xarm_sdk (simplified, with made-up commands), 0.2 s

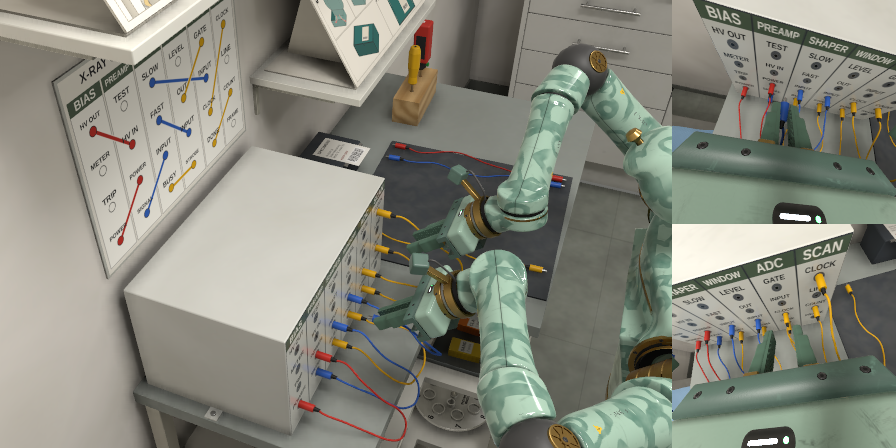R 541 31 1037, 77 0 -64, 0 -100 -1, 26. L 536 220 1035, 77 2 -64, 1 -100 -1, 12. Base. Camera 312 976 1891, 29 -71 -65, -93 -38 0
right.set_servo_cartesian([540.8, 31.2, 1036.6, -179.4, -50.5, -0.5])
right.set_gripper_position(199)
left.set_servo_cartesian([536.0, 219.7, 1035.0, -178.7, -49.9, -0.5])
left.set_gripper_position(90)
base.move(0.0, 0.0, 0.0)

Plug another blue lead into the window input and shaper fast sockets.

right.set_servo_cartesian([526.3, -2.7, 1064.0, -179.8, -50.0, -0.3])
left.set_servo_cartesian([549.5, 184.5, 1013.8, -179.5, -50.1, -0.4])
left.set_gripper_position(2)
base.move(-0.1, 0.0, 0.0)
